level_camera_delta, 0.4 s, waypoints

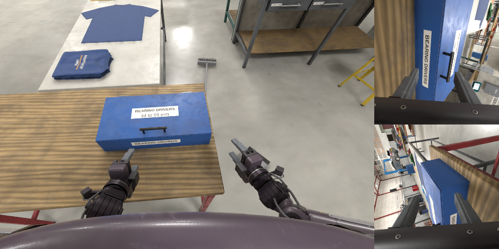R 180 599 290, -35 33 88, 3 94 -34, 60. L -191 572 232, 3 53 85, -4 -85 53, 60. Base. Head 0 56. Camera 748, 0 83 56, 100 0 0

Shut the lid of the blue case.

done
